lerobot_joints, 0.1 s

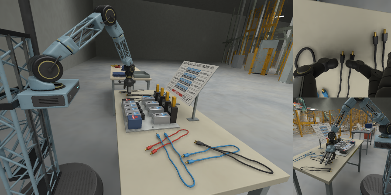R joints -33 45 8 103 4 27 -54, 580 468 885, 0 17 -99, 2 98 17, 18, tips 0 -22 158, 30 125 157, 0 19 160, -30 125 157. Torso joints 553. Base. Camera 377 -852 1309, 27 91 -32, 96 -27 5
{"j1.pos": -32.7, "j2.pos": 44.7, "j3.pos": 8.3, "j4.pos": 102.6, "j5.pos": 4.0, "j6.pos": 26.8, "j7.pos": -53.8, "grip.pos": 12, "thumb_x.pos": 0.0, "thumb_y.pos": -22.2, "thumb_z.pos": 157.9, "index_x.pos": 30.3, "index_y.pos": 124.8, "index_z.pos": 156.7, "middle_x.pos": 0.0, "middle_y.pos": 19.0, "middle_z.pos": 159.7, "ring_x.pos": -30.3, "ring_y.pos": 124.8, "ring_z.pos": 156.7, "t1.pos": 553.4, "forward.pos": 0.0, "left.pos": 0.0, "turn_left.pos": 0.0}

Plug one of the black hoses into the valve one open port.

{"j1.pos": -32.6, "j2.pos": 45.1, "j3.pos": 8.4, "j4.pos": 102.6, "j5.pos": 4.0, "j6.pos": 26.3, "j7.pos": -53.9, "grip.pos": 12, "thumb_x.pos": 0.0, "thumb_y.pos": -22.0, "thumb_z.pos": 157.8, "index_x.pos": 30.3, "index_y.pos": 124.3, "index_z.pos": 156.4, "middle_x.pos": 0.0, "middle_y.pos": 19.3, "middle_z.pos": 159.9, "ring_x.pos": -30.3, "ring_y.pos": 124.3, "ring_z.pos": 156.4, "t1.pos": 553.4, "forward.pos": 0.1, "left.pos": 0.0, "turn_left.pos": 0.0}
